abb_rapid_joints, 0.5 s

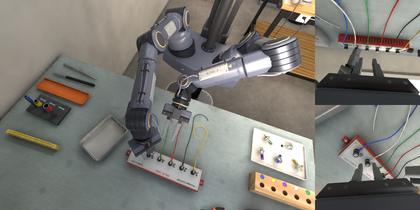R joints -8 76 22 26 -29 73 -43, 713 -22 930, 14 25 -96, -87 49 0, 28. L joints -8 55 27 101 -129 62 121, 622 20 971, 88 9 -47, -10 100 0, 28. Torso joints 525. Camera 861 47 1623, -46 -17 -87, -44 89 6
T_ROB_R: MoveAbsJ [-8.2,76.3,21.7,25.9,-29.5,73.4,-42.5], vmax, fine, tool0;
T_ROB_R: g_MoveTo 28.3;
T_ROB_L: MoveAbsJ [-8.0,55.5,26.5,100.8,-129.1,62.1,120.6], vmax, fine, tool0;
T_ROB_L: g_MoveTo 28.2;
Set_torso [524.5];

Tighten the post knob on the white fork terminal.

T_ROB_R: MoveAbsJ [-8.3,76.9,21.6,25.3,-29.6,73.7,-43.0], vmax, fine, tool0;
T_ROB_R: g_MoveTo 0.3;
T_ROB_L: MoveAbsJ [-3.9,44.6,28.1,113.3,-128.3,61.7,123.0], vmax, fine, tool0;
